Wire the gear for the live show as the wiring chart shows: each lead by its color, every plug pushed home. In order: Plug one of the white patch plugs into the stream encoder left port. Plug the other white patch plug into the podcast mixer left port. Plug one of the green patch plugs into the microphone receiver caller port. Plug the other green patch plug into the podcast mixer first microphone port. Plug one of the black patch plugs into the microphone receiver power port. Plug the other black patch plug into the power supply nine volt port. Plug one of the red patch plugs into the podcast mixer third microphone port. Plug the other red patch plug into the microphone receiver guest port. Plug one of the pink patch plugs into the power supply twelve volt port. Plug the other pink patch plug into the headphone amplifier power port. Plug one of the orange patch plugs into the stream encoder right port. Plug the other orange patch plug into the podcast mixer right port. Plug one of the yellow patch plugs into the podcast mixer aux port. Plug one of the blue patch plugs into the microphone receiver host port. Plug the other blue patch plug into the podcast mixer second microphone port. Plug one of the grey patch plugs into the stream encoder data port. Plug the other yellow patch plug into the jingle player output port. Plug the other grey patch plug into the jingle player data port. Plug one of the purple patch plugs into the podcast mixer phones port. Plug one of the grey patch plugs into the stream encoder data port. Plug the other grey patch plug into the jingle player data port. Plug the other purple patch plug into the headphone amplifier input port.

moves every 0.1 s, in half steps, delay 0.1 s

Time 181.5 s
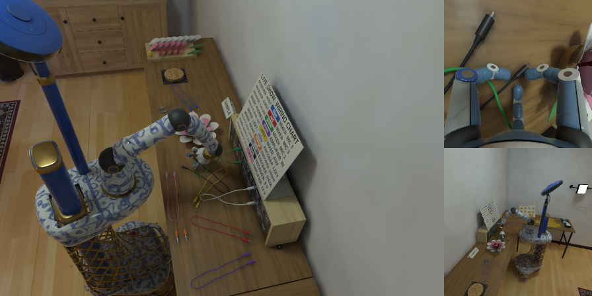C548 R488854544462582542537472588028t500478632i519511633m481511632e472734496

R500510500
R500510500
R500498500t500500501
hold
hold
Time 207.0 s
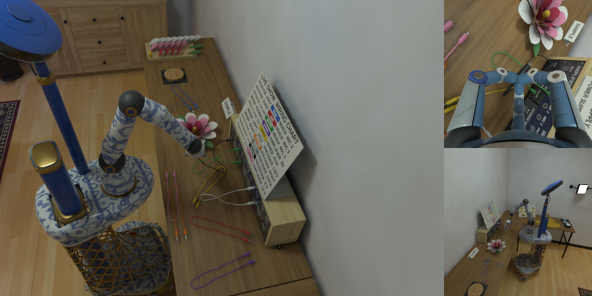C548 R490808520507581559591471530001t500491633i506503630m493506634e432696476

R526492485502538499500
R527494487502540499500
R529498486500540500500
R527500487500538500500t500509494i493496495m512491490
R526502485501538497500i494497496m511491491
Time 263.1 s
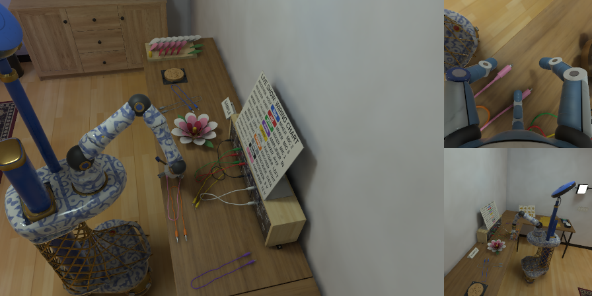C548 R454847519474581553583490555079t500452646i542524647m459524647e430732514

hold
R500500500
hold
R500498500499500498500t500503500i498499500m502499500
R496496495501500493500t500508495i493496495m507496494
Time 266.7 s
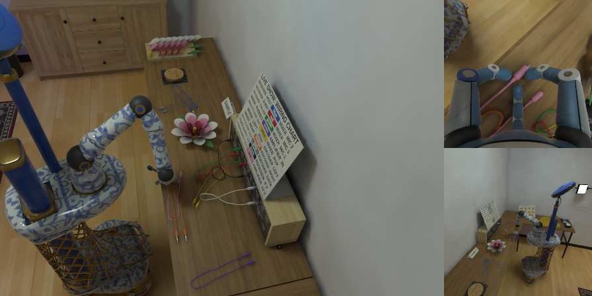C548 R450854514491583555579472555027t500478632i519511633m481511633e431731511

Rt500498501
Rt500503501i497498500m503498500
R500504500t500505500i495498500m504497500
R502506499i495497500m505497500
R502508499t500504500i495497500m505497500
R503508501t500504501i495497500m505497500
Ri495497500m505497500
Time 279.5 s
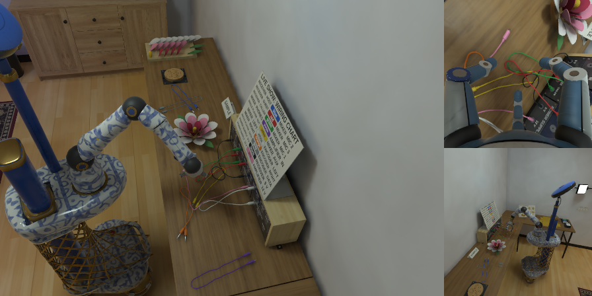C548 R485825504495583556582471549080t500452647i542524647m458524647e430722497

R464538517500462500500
R468550527500470500500
R472560536500478500500
R480554535500488500500
R487540527
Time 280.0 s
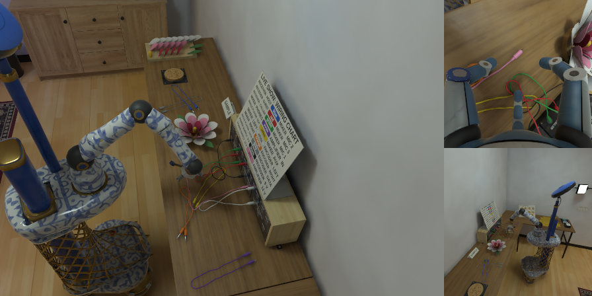C548 R476838511482582554568471567080t500452647i542524647m458524647e434729501

R493520514
R499506503
hold
hold
R497506508t500503500i497499500m502498500
R494510516t500508495i493496496m507496495
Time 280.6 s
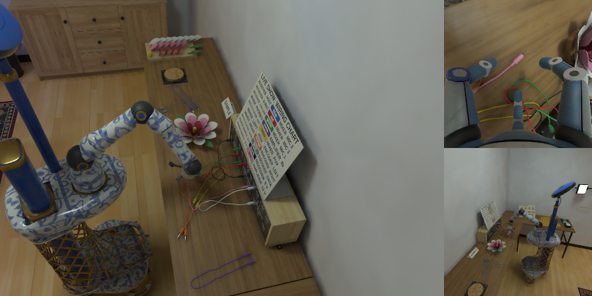C548 R475841513482582554568471567079t500452647i542524647m459524647e435730502

R493514518t500512491i490494491m510494491
R494514516t500511488i489494488m511494488
R493514514t500512490i490494490m510494490
R493512514i490494494m510494494
R495512513t500505498i491495498m509495498
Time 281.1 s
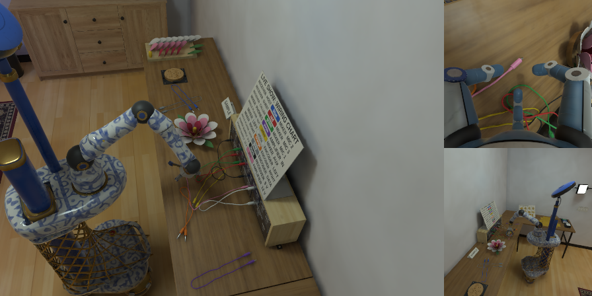C548 R474844517482582554568471567046t500469634i527516634m473515634e435731504

R496512510t500502500i495497500m505497500e499510513
R497514508498500501500t500503500i496498500m504498500e501512513
R497514508t500506500m502499500
R498512505t500501499i495497498m505497498
R499514503t500502500i499500500m501500500
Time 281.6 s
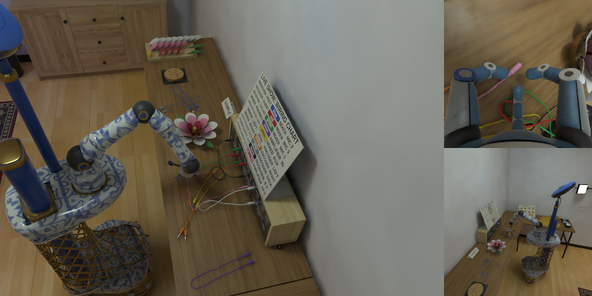C548 R473848520481583553568472568029t500476633i519511633m481511633e435734506

R500514500t500502499i497499499m502499499
R500514500t500502500i502501500m498501500
R500512500
R500512500m498501501
R500508500
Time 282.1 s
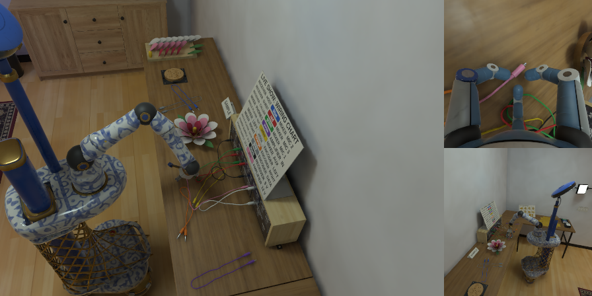C548 R473851520481583553568472568027t500478632i519511632m481511632e437736506

hold
hold
R500500500
R500504500
R500508500
R500508500
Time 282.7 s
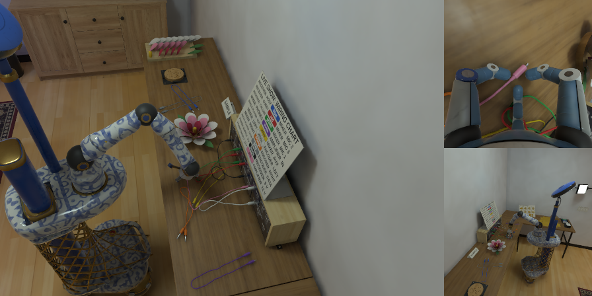C548 R473853520481583553568472568028t500478632i519511632m481511633e437737506

R500508500
R500508500
R500510500
R500510500
R500498500t500500501
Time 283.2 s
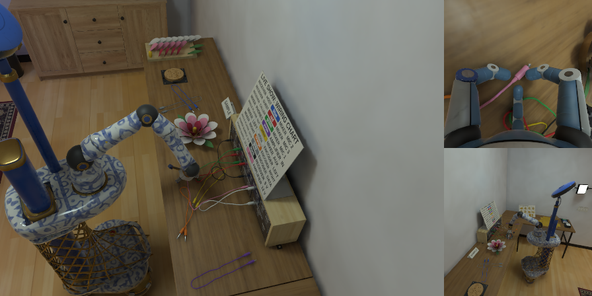C548 R473854520481583553568472568028t500478632i519511632m481512632e438738506

hold
hold
R500500500
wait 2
R500504500t500505500i496498500m504497500
R500506500
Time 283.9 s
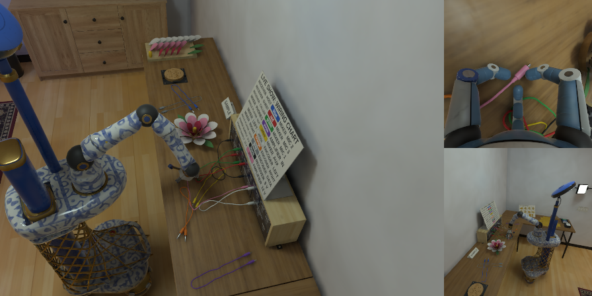C548 R473854520481583553568472568026t500479633i519511632m481511633e438738506

R500508500t500505500i496498500m505497500
R501508502t500504500i496498500m505498500
R501508502t500504500i496498500m504497500
R501508502t500504500i496498500m504497500
R501508502t500504500i496497500m504497500
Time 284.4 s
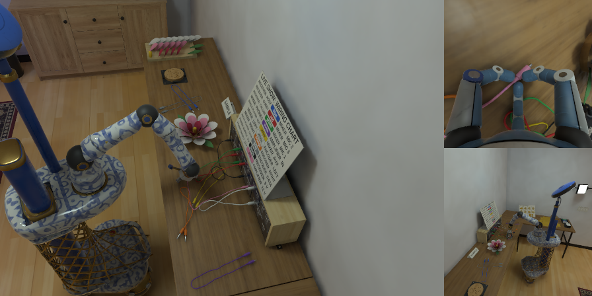C548 R473855520481583552568473568011t500486632i512508632m489507633e438738506

Rt500504500i496497500m504497500
R499508503t500504500i501500500m504497500
Rt500504501m499500500
Rt500502498i496498498m503497497
Rt500503498i494496497m505496496
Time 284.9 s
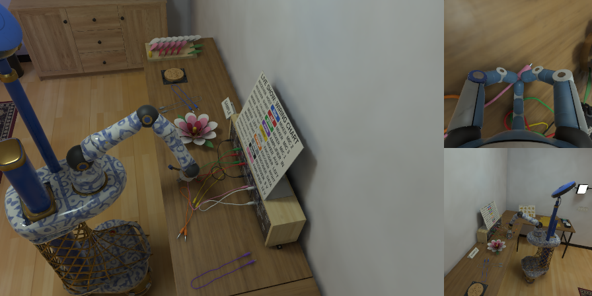C548 R473855519481583553568472568007t500491633i512507632m492507633e438739505

R499504503
R499498503t500503498i493496497m506495496
R499490503t500504497m507495495
R498482501i494497497m508495494
R500474500t500506496i495497497m509494493
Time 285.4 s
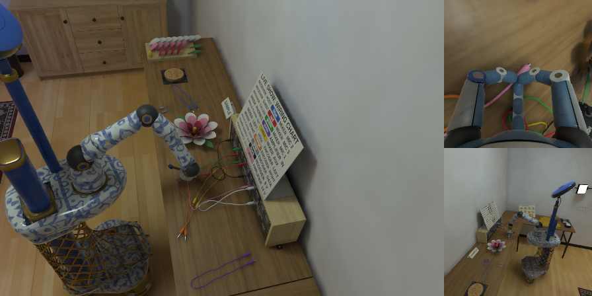C548 R473853520481583553568472568002t500490633i507504629m492506633e437737505

R500468500t500506496i496498498
R500460500t500507495i495498497m510493492
R499450498i495497497
R499442498
R500436500e474464500
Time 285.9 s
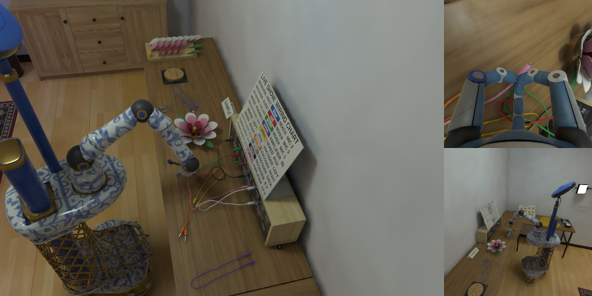C548 R473842520482583553568472568001t500490632i506503629m492506633e433729504

R500440500e475468502
R498448501t500508495i494497496m512492491e478472499
R499462498i495497497m510492492e483480496
R500474500
hold
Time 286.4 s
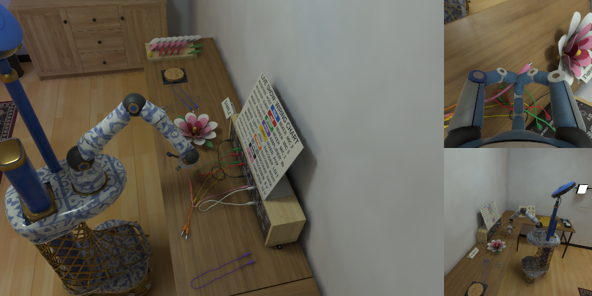C548 R473830520482583553568472568001t500491633i506503630m493506634e427722504

R500496500i494497496m511492491
hold
hold
hold
R505492507500506500500
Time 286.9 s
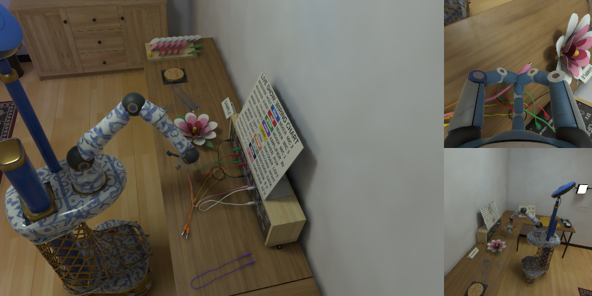C548 R473829520481583553568472568001t500491633i506503630m493506634e427722504

R508482514503514501500
R512472523503522501500
R517464530503530501500
R518460533502534499500
R519458535502536499500
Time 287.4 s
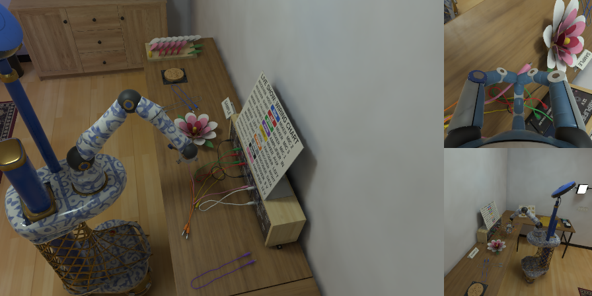C548 R477822526493582557581471551001t500491633i506503630m493506634e421717504

R521460535502536499500
R521464535503536501500
R520464537503538501500
R520468537502536499500e463480515
R519472535502536499500
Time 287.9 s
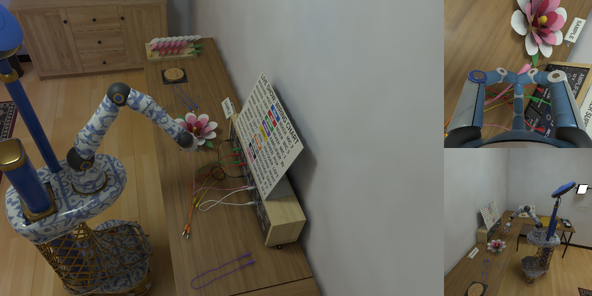C548 R483812535512581557593471521001t500491633i506503630m493506634e412710507

R520476537502536499500t500508494
R521478535502538499500t500508495
R521482535502536499500t500508494
R519488535501536497500t500509493i492496494m513491489
R520492537501536497500t500508494i494497495m511491490
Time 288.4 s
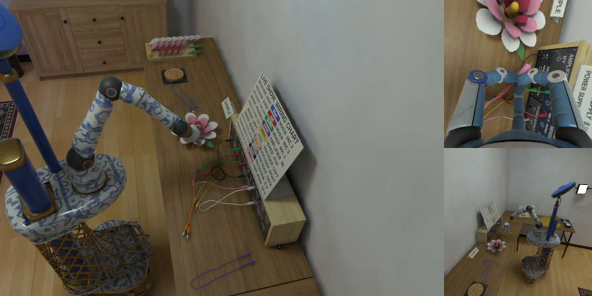C548 R490807546533580550595471486001t500491633i506503630m493506634e405708510

R520496537501538497500t500509493i492496494m513491489
R519500535502536499500t500510493i491495494m514490488
R520504537502536499500t500511492i491495493m514490487
R520508537501536497500t500509494i492496495m513491489
R519512535501538497500t500511492i491495493m514490487e482524551
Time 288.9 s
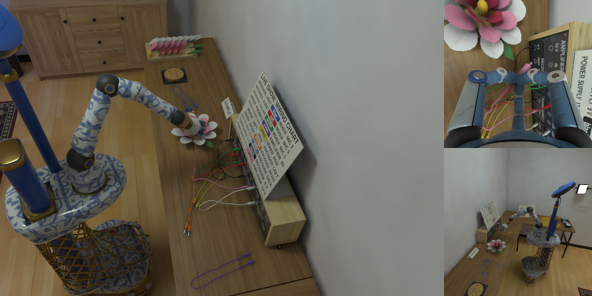C548 R495808554547579540586470458000t500491633i506503630m493506634e401710518

R519514535501538497500
R519516535499538498500m515489487
R522520536499536498500
R529526538499536498500
R538530538500534496500
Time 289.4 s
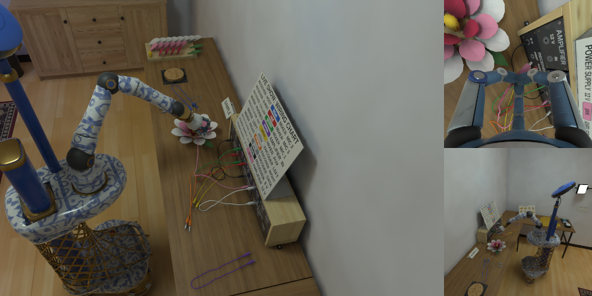C548 R501813563558579522567470432000t500491633i506503630m493506634e395723536

R550534536500526496500
R559536527499518498500
R562538519
R560534514
R550528510
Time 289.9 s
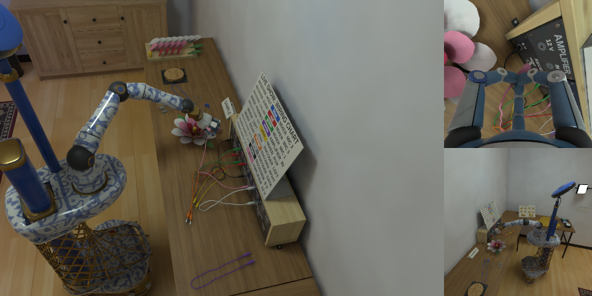C548 R516822570561578513556469423000t500491633i506503630m493506634e402744547

R538522508
R519512505
Rt500508494i494497496m511491490
hold
hold
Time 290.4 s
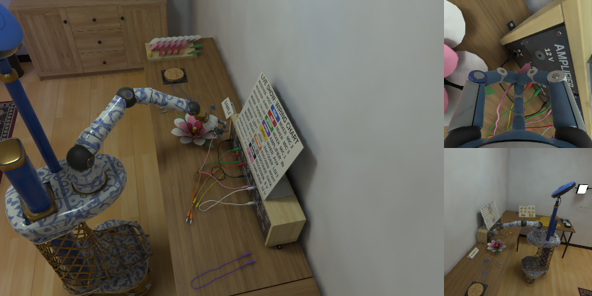C548 R521824571561578514557469424000t500491633i506503630m493506634e407748546

R501500497
hold
hold
R504498500500502500500
R509498501
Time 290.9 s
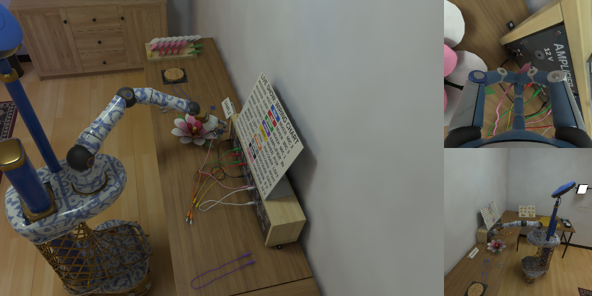C548 R521824571562578513556469423000t500491633i506503630m493506634e407749546

R512498502499502503500
R510496502
R510498502501502502500
R509498501501502502500
R512498502499502503500
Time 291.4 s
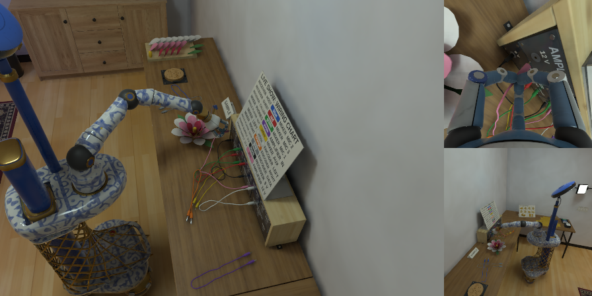C548 R524824571560579512555470422000t500491633i506503630m493506634e410752546

R512496502
R510498502500502500500
R507500501
R507500501
R508500499
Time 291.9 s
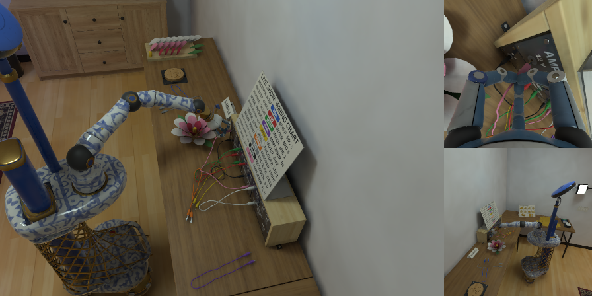C548 R526824571560579511555470422000t500491633i506503630m493506634e412754545

R506500500
R505500502
R507500501
R507500501
R509498501t500509493i492496494m512491489
